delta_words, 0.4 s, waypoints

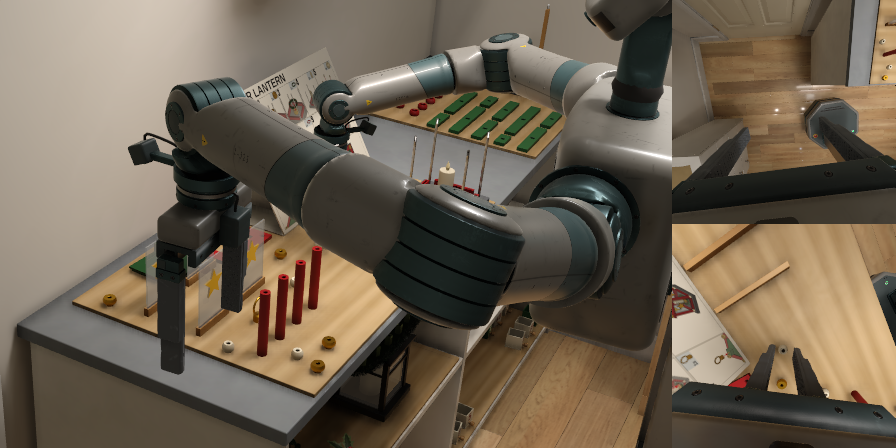R 56 999 1899, 0 100 0, 40 0 -92, 33. L -96 677 1012, 0 100 0, 38 0 93, 128. Base. Camera 1068, 4 47 88, 100 -8 0

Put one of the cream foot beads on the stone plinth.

R right 1 down 47 away 1 tipaway 0 L right 0 tipaway 0 B500500500
